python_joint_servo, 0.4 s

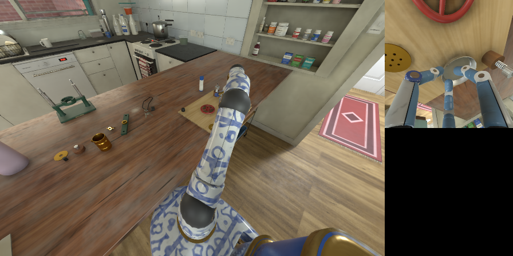R joints 75 43 16 59 -8 57 -6, 346 -608 51, 22 -31 -93, 52 -76 38, 23, tips 0 -20 146, 17 10 146, -17 10 146. Torso joints 420. Base. Head -46 46. Camera -4 92 556, 48 -50 -72, -72 -69 0
arm.servo_j([1.307, 0.755, 0.285, 1.034, -0.143, 0.990, -0.113])
arm.gripper.move(0.023)
arm.move_thumb(0.000, -0.020, 0.146)
arm.move_index(0.017, 0.010, 0.146)
arm.move_middle(-0.017, 0.010, 0.146)
torso.move(0.420)
base.move(0.000, 0.000, 0.000)
head.move(-0.807, 0.798)

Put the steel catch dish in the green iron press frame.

arm.servo_j([1.324, 0.780, 0.315, 1.062, -0.178, 0.940, -0.096])
arm.gripper.move(0.024)
arm.move_thumb(0.000, -0.020, 0.147)
arm.move_index(0.017, 0.010, 0.147)
arm.move_middle(-0.017, 0.010, 0.147)
head.move(-0.804, 0.798)
